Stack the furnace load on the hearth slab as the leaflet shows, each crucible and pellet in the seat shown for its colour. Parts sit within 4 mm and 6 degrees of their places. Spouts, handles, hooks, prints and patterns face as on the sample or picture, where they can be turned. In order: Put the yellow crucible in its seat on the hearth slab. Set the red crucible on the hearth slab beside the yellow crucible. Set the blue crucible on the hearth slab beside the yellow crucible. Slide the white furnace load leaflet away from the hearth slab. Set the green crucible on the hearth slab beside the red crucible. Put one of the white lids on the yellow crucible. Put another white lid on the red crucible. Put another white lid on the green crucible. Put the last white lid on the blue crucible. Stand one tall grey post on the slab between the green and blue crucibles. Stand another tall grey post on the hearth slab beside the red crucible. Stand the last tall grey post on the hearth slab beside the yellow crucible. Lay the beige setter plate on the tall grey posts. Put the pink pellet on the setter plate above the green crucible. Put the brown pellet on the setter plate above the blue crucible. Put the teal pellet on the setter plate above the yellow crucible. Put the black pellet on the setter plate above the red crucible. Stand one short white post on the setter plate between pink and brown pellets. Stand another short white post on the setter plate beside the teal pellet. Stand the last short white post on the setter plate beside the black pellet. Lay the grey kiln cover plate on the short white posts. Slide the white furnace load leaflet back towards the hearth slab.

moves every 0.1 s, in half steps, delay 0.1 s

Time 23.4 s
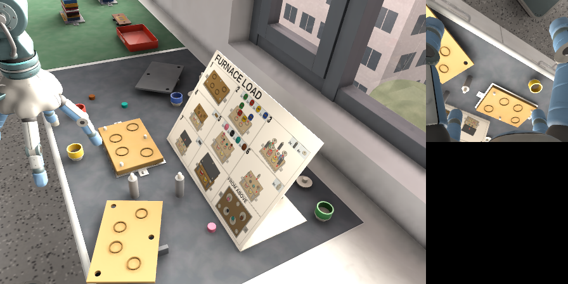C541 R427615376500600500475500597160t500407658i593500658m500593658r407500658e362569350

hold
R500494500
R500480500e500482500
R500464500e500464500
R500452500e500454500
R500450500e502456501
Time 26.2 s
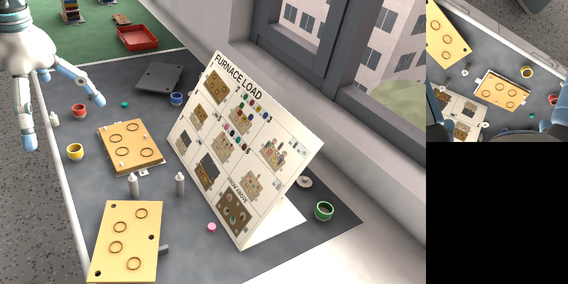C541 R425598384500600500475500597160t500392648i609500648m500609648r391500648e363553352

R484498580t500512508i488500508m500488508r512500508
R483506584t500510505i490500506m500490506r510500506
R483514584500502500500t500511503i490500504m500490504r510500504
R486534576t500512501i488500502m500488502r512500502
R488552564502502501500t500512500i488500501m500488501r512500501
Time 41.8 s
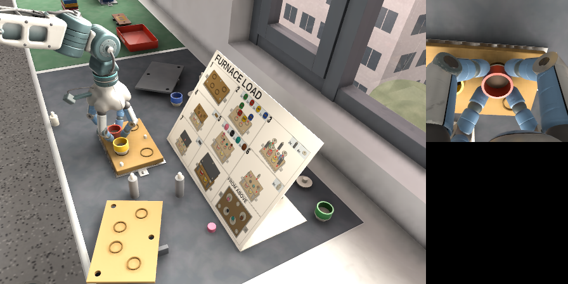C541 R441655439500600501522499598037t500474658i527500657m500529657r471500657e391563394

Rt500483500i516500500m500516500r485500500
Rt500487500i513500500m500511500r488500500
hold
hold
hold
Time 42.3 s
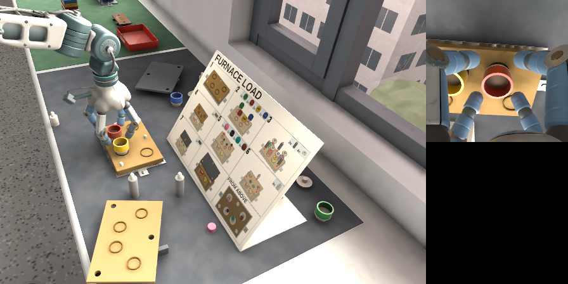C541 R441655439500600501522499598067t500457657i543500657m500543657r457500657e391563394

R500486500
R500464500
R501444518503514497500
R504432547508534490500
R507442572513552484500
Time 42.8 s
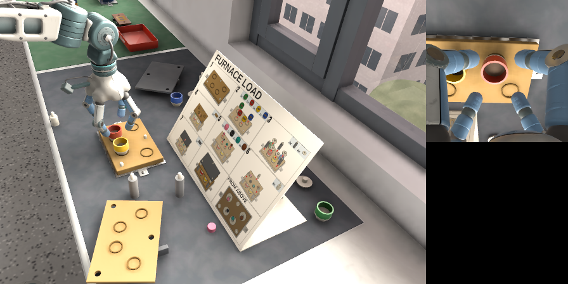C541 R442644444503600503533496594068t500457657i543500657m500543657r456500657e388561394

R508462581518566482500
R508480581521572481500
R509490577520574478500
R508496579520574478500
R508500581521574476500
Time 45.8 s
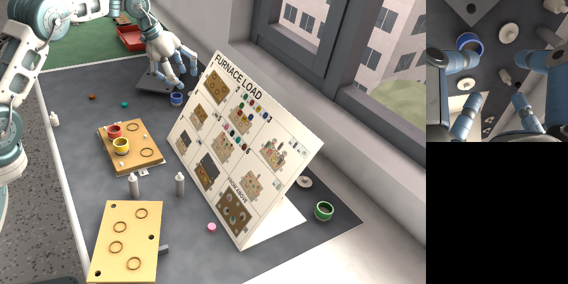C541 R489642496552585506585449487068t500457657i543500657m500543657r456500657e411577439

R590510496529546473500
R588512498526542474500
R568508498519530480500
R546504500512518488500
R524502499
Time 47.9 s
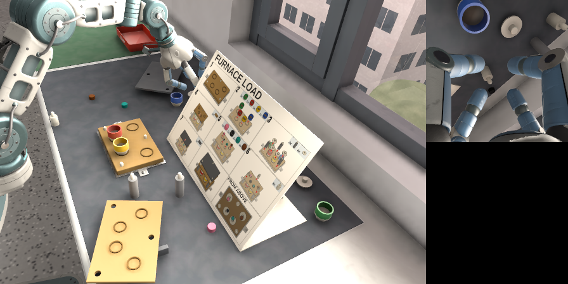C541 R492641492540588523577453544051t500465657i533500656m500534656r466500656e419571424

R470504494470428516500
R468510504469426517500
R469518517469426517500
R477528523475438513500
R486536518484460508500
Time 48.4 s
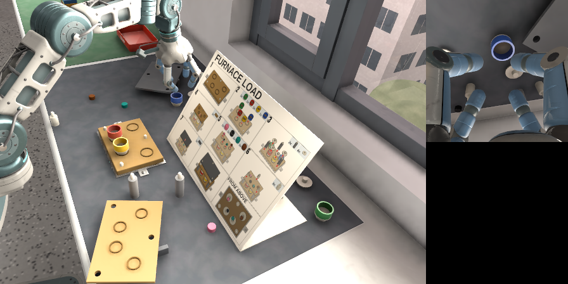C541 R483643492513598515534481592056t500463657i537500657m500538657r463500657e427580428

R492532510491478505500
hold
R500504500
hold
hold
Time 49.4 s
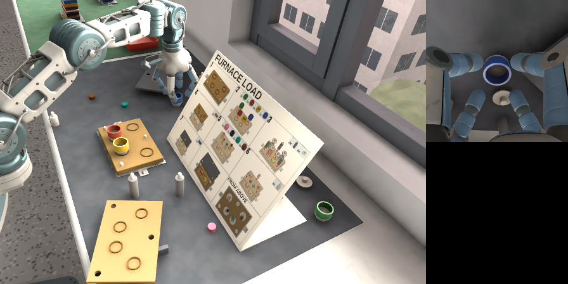C541 R481656495506599509515490598056t500463657i537500657m500538657r463500657e430590434

R498524499
R500512500
hold
R500500500
hold
Rt500506500i494500500m500495500r506500500
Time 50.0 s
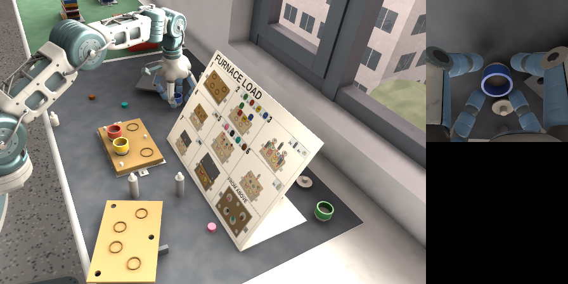C541 R481660495506599509515490598056t500463657i537500657m500538657r463500657e430590434

Rt500512500i488500500m500489500r512500500
Rm500489500
Rt500502499i496500499m500497499r504500499
Rt500505498i491500497m500492497r508500497
Rt500509496i485500493m500485494r515500493
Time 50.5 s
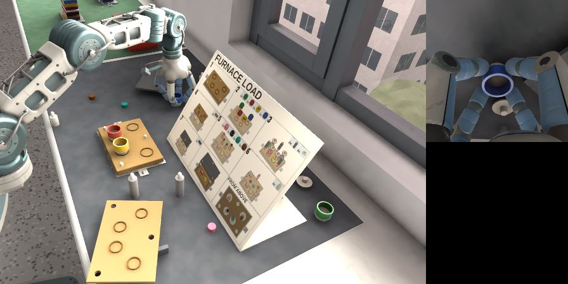C541 R481660495506599509515490598039t500472657i529500658m500530657r472500657e430590434

R500496500t500511495i482500492m500483493r518500492
R499478497
R496458490
R480444464500506500500
R465444433500512500500t500509497
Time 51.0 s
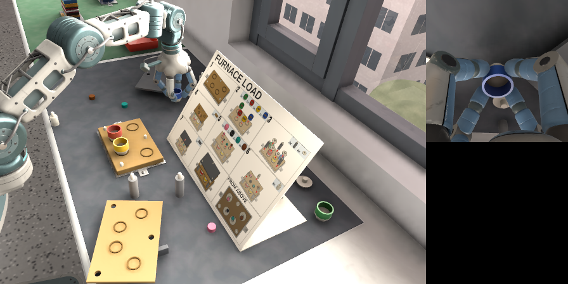C541 R479652492507599509517490598035t500474656i527500657m500528656r473500657e428583430

R454452407500516500500
R451468395499520502500
R451480389497522501500
R456486386497524501500
R463492385499524502500
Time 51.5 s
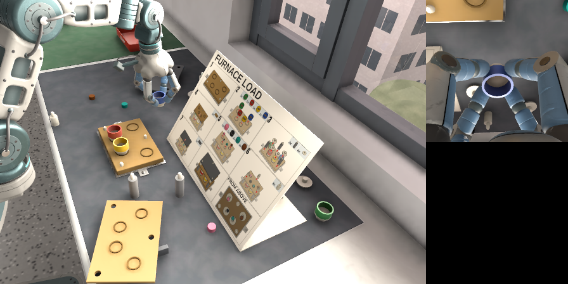C541 R468644468509599508532489594035t500474656i527500657m500528656r473500657e418564411

R471496382498526504500
R476500380497524503500
R484504383497522501500
R502510397499516502500
R518518414499512502500
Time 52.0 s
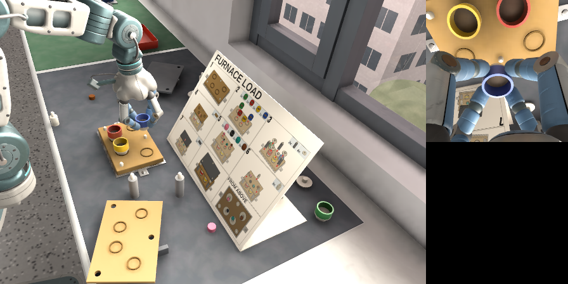C541 R462644437510599506551489585035t500474656i527500657m500528656r473500657e407554388

R522524442497508501500
R515526469
R505518487
hold
hold
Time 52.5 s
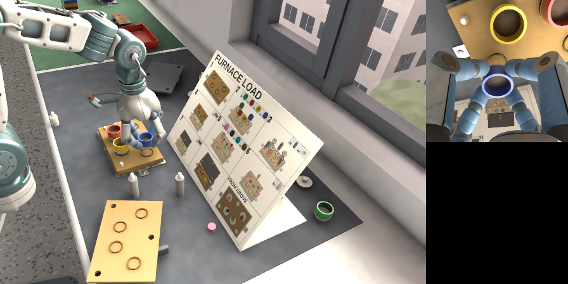C541 R465650426510599505555490583035t500474656i527500657m500528656r473500657e408554382

hold
R499510502
R500518500
R500522500
R500518500
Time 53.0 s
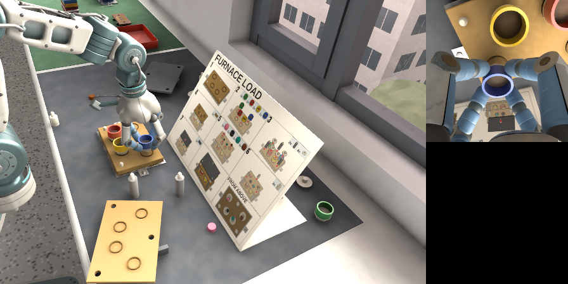C541 R465652426510599505555491583035t500474656i527500657m500528656r473500657e408554383

R500514500
R500510500
hold
hold
hold
Rt500505498i492500497m500492497r508500497
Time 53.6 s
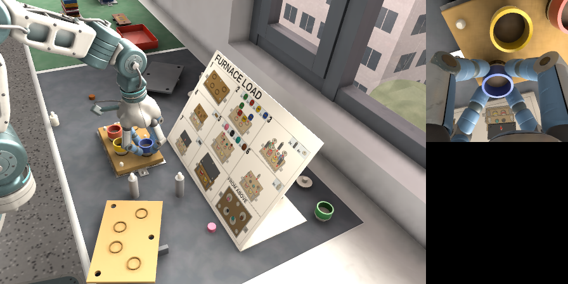C541 R465655426510599505555490583036t500474656i527500657m500528657r473500657e410555384

Rt500499500i499500500m500499500r499500500
Rt500498500i502500500m500502500r498500500
Rt500496500i504500500m500504500r496500500
Rt500492500i509500500m500508500r492500500
Rt500492500i509500500m500509500r492500500
Rt500494500i506500500m500505500
Rt500497501
R500486500
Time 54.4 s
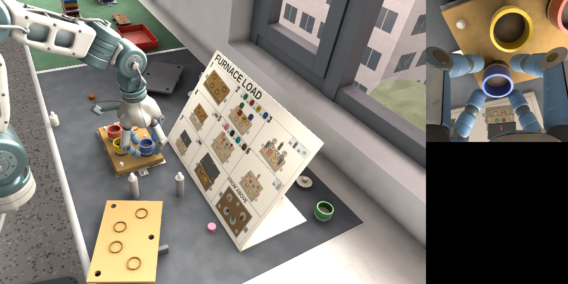C541 R465655426510599505555490583055t500464657i537500657m500537657r463500657e410555384

R500460500
R500428500496502490500
R501398503489506469500
R507386509483510447500
R516390513478512434500
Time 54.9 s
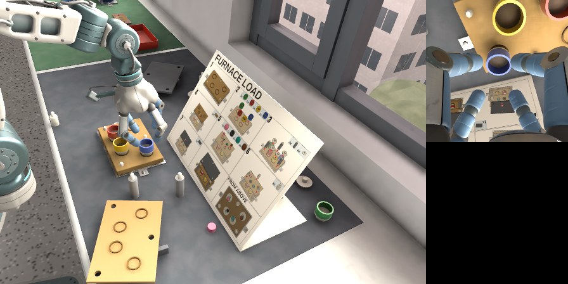C541 R466641426519598502555488582056t500463658i537500657m500537657r463500657e402553381

R533410514475514431500
R557438519474514433500
R567468521479510446500
R560494518486506466500
R539506510494502482500
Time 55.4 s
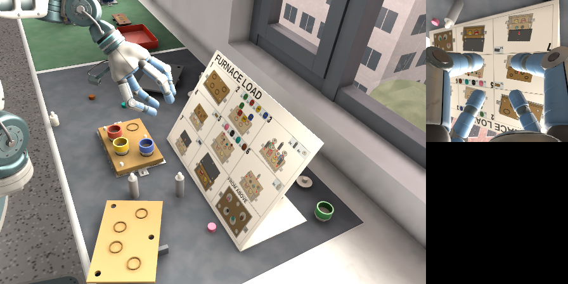C541 R478620430567572481553472580056t500463658i537500657m500537657r463500657e395553394

R517506505
R504502502499500497500
hold
hold
B503500504
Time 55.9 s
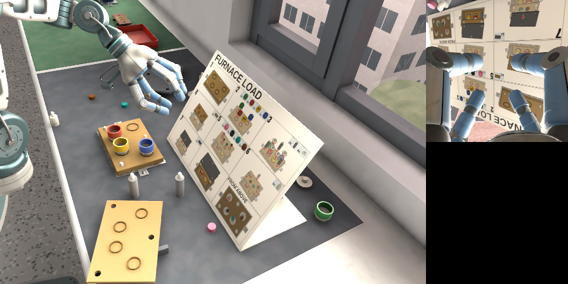C541 R483621431572566478552471580056t500463658i537500657m500537657r463500657e397554399

B512500517
B524501536
R503504503 B535502552
R500502504 B540502558
B540502555
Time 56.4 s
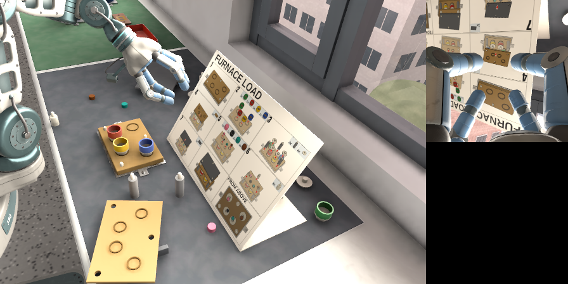C541 R485621451574566487542471586056t500463658i537500657m500537657r463500657e405554411

B534501547
B523501532
R500498497 B509500513
R501498496
R501498496
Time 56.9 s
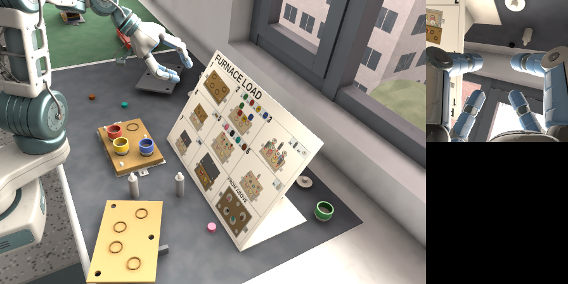C541 R485621472575566496531471591056t500463658i537500657m500537657r463500657e409554420

hold
hold
hold
R515516506
R532534514
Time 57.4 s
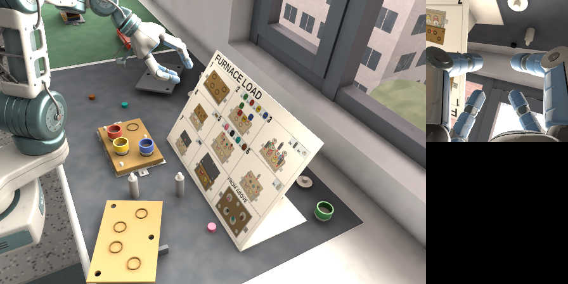C541 R485621471575566496531471590056t500463658i537500657m500537657r463500657e409554420

R546544512
R549542501
R541528481
R531512468
R518500469
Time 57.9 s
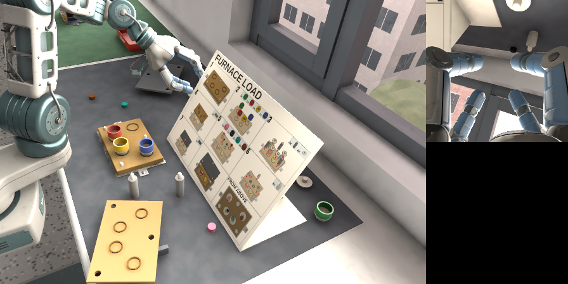C541 R496630471575566495531471590056t500463658i537500657m500537657r463500657e416556423

R513500475
R513500475m500500501r500500501
R517500468r499500501
R520500463
R520498463
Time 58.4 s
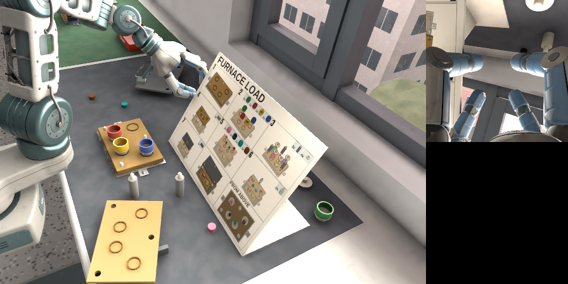C541 R500630463575566496531471591056t500463658i537500657m500537658r463500657e417555418

R521498461
R519500464
R512500477t500499500
hold
hold
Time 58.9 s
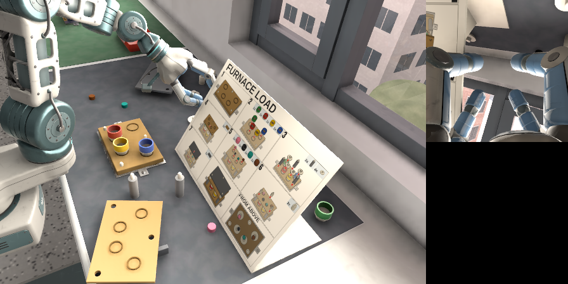C541 R505630455575566496531471590056t500463657i537500657m500537658r463500658e418554413

hold
R506500489
R511500478
R518502466
R521502458
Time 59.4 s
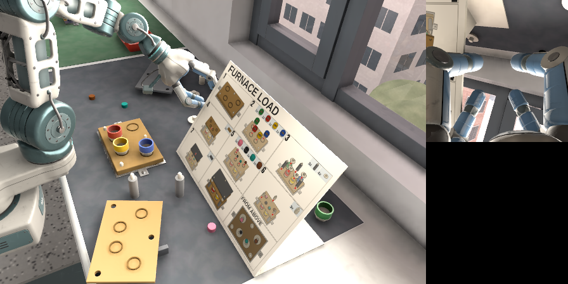C541 R507630452575566496531471591056t500463657i537500657m500537658r463500658e419554410

R527500450
R530500443
R533502435
R534502433
R536500432
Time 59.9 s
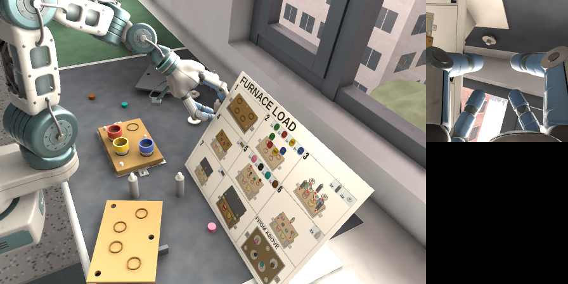C541 R514631437575566496531471591055t500463657i537500657m500537658r463500658e421553400

R536500432
R536500432
R536502432
R536502432
R536502432
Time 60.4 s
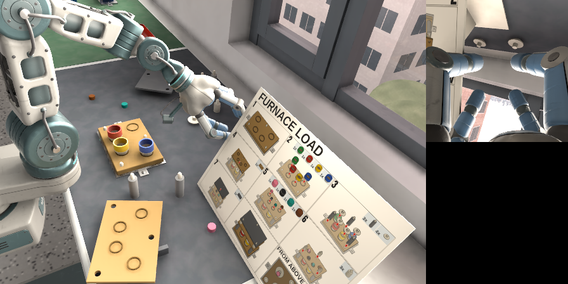C541 R523631421575566496531471590055t500463657i537500657m500537658r463500658e422553392

R536500435
R534500433t500498501
R534500433
R536500432
R536502432
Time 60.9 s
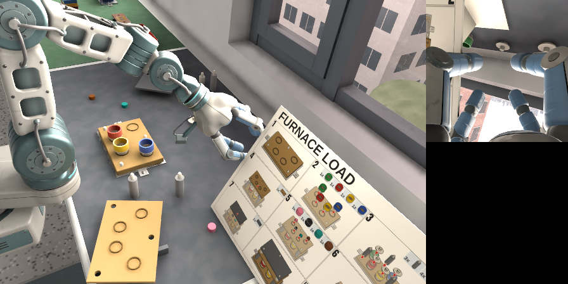C541 R532631403575566496531471590056t500462658i537500657m500537658r463500658e425553384

R536502432
R536502435
R536500435
R534502433
R534500433t500500499
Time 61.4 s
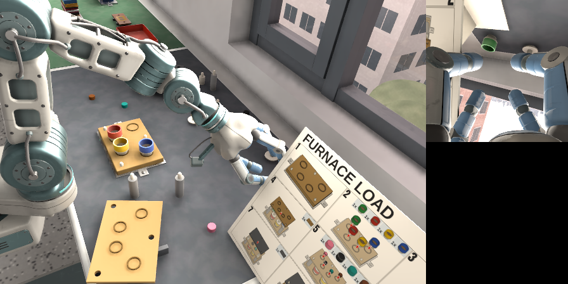C541 R542632385575566496531471590056t500462658i537500657m500537658r463500658e431554377

R534500433
R534502433
R531502438
R528500446
R522500457
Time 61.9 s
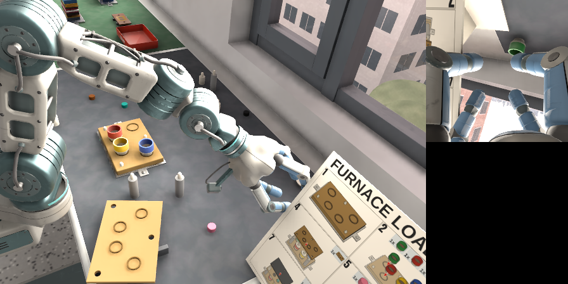C541 R551632367575566496531471591056t500463657i537500657m500537658r463500658e439556368

R517500467t500500501
R510500483
hold
hold
hold
R490490517500500503500
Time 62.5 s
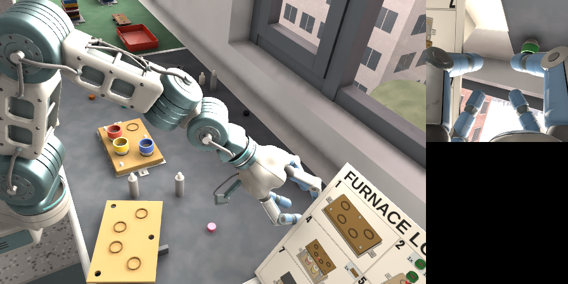C541 R554632362575566496531471591056t500463658i537500657m500537658r463500658e441556366

R487482535502500507500
R517486555507502518500
R558498563510504530500
R581514552512504534500
R579522534512504531500
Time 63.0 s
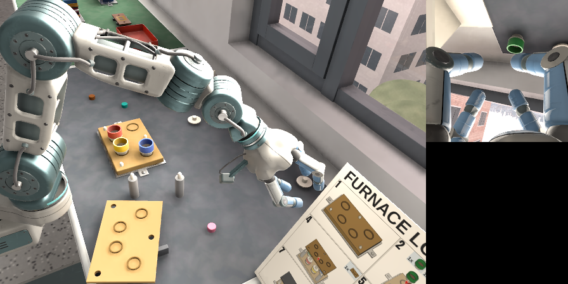C541 R560631374563577499537471588056t500463658i537500657m500537658r463500658e452561372

R575526520511504528500
R567534517511502526500
R558542516510502520500
R543544509506502515500
R526542505504500508500
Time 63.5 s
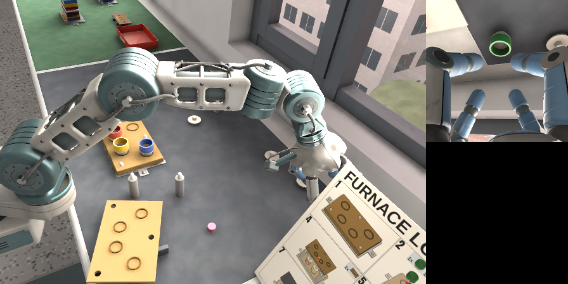C541 R575639380544590505546473585056t500463658i537500657m500537658r463500658e474579374

R512532504
R503514500
R501502498
hold
hold
